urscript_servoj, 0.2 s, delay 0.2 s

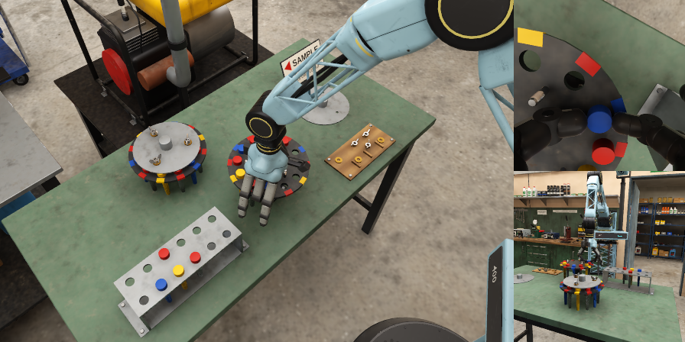R joints 24 43 9 105 -11 33 -94, 683 -196 139, 0 0 -100, 7 100 0, 23, tips 0 -24 158, 30 95 176, 0 22 160, -30 95 176. Torso joints 649. Base. Camera 499 382 1036, 21 -56 -80, -94 -35 0
servoj([0.4177, 0.7424, 0.1508, 1.8327, -0.1929, 0.5806, -1.6444])
rq_move(216)
set_thumb([0.000, -0.024, 0.158])
set_index([0.030, 0.095, 0.176])
set_middle([0.000, 0.022, 0.160])
set_ring([-0.030, 0.095, 0.176])
set_torso([0.649])
set_base([0.000, 0.000, 0.0000])

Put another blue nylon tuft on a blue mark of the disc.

servoj([0.4056, 0.6881, 0.1697, 1.8278, -0.1875, 0.6416, -1.6408])
rq_move(200)
set_thumb([0.000, -0.031, 0.158])
set_index([0.030, 0.103, 0.172])
set_middle([0.000, 0.028, 0.159])
set_ring([-0.030, 0.103, 0.172])
set_base([0.000, 0.000, 0.0003])
